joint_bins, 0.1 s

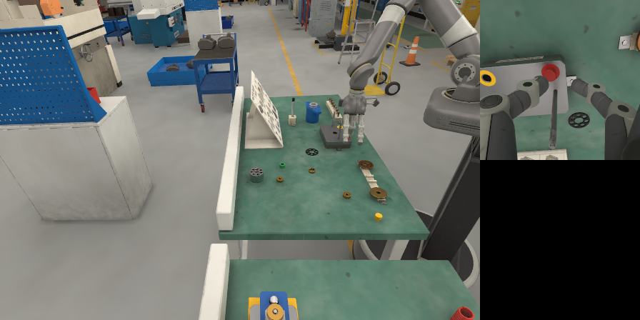R joints 27 43 58 129 -72 49 -53, 429 167 943, 0 1 -100, -42 91 1, 31, tips 0 -28 175, 30 122 160, 0 26 178, -30 124 158. Torso joints 840. Base. Camera 152 1352 1587, 51 -64 -57, -81 -59 -6

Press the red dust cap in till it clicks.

124 130 125 128 125 126 133 52 128 128 128 128 128 128 128 128 128 128 128 128 128 128 128 128
